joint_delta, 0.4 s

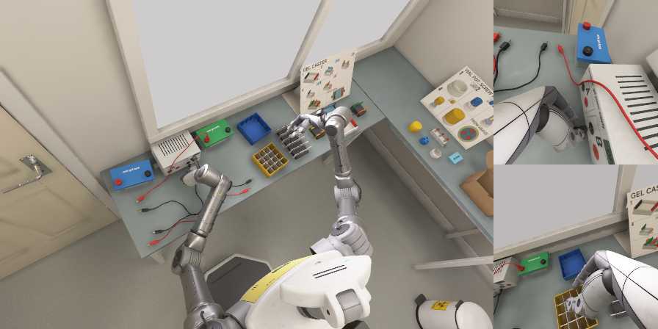R joints 14 45 22 112 68 -101 61, 556 -462 1025, -1 72 -70, 83 -39 -41, 10, tips 15 32 134, 16 69 135, 7 47 80, -11 43 72. L joints 37 -1 -44 78 -3 -92 167, 696 -30 823, 62 -42 -66, 4 -82 57, 0, tips 17 -39 133, 18 -61 135, 7 -48 68, -11 -46 60. Torso joints 754. Base. Camera 238 218 2029, 25 -37 -89, -54 -82 18

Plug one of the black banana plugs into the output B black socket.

R500500499499500501499500t499500500i500501500m500500501r500500500 L503501500495503504501500t505465483i507534480m500500500r500500500 B500500500
